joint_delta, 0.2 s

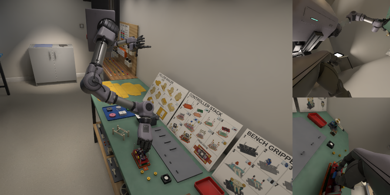R joints -30 42 93 0 -79 104, 204 -628 71, -18 -6 -98, -1 -100 6, 5, tips 15 32 125, 22 61 126, 5 43 74, -11 40 66, -27 38 60. L joints -11 53 138 158 -36 -166, 359 107 497, 74 -64 18, 66 65 -39, 96, tips 15 12 123, 26 -105 124, 5 -106 125, -16 -106 122, -40 -102 103. Torso joints 619. Base. Camera 7 -1305 727, 24 87 -44, 97 -23 7

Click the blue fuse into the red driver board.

R438545551499536496495t500503500i500497500m500500500r500500500l500500500 L500501500501500499500t500500500i500500500m500500500 B500500500
